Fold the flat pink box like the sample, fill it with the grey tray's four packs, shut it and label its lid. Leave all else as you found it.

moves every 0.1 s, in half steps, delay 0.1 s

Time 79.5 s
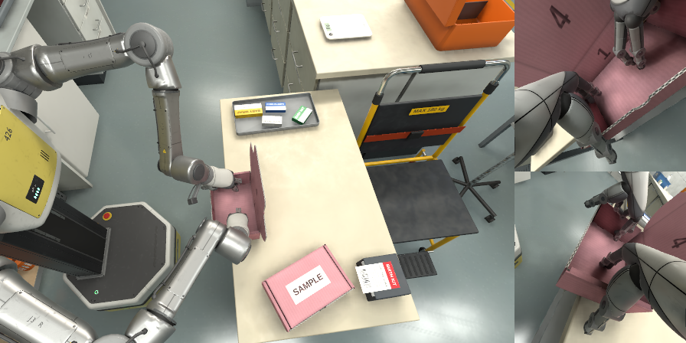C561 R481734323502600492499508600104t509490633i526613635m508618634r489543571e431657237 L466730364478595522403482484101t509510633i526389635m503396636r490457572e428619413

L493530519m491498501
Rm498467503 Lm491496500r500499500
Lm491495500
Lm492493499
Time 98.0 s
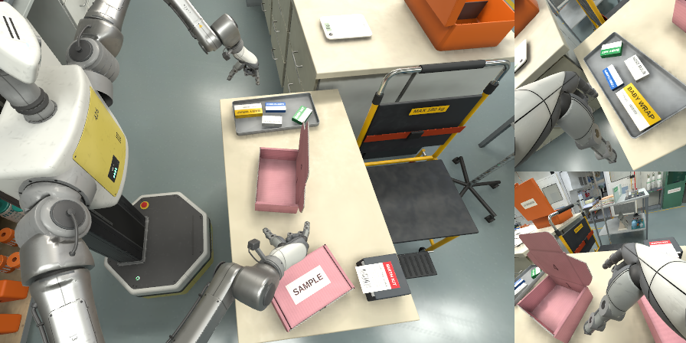C561 R521695317491564576599500512073t509490633i516612634m506547580r489544571e438650213 L484707477476597497404475489073t509510633i516388634m507453580r489456572e399608506

L500504489497528497500t501493501i500504501
L501510479495556492500t502490501i500507501
L503514475493568489500t502488501i500506500
L505516476491570490500t502489500i500505499e520504497
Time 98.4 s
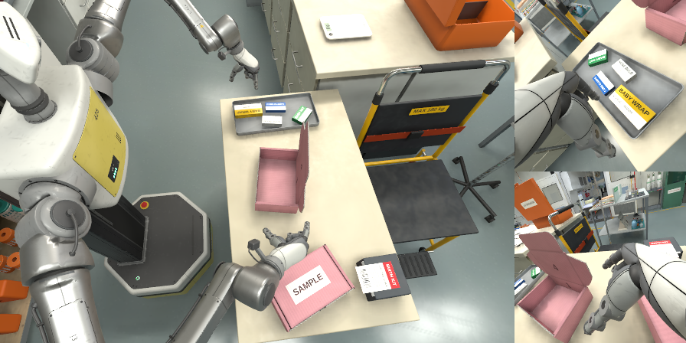C561 R521695317491564576599500512073t509490633i516612634m506547580r489544571e438650213 L485709474480598502405480522057t510500634i517400637m507453580r489456572e400608506

L505514474491570490500t501495500
L505514476493568491500t501496500i500501498
L503514475493568491500t501497500i500503499
L502516473493570491500i500502499
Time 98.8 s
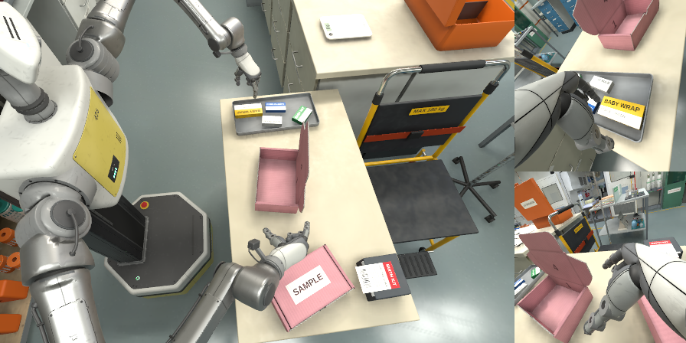C561 R521695317491564576599500512073t509490633i516612634m506547580r489544571e438650213 L486713469487599504423487562050t511494634i517402636m507453580r489456572e404609505

L504514474493572491500i499503500
L503514475491572490500t500497500i500502500
L503514475490572492500t500490500i500509500m500500498r500500498
L502514477492566493500t500499500i500501500m500500499r501500500e547536490
